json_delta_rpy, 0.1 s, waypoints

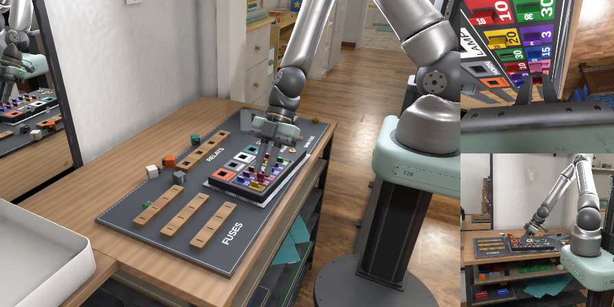R 269 -337 65, 55 -4 -83, 8 100 1, 17. Base. Camera 948 -71 521, -77 -41 -49, -47 88 0

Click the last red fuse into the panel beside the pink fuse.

{"arm": {"position": {"x": -0.9, "y": -0.5, "z": -5.0}, "grip": 0.00}, "base": {"forward": -0.5, "left": 0.1, "turn_left": 0.0}}
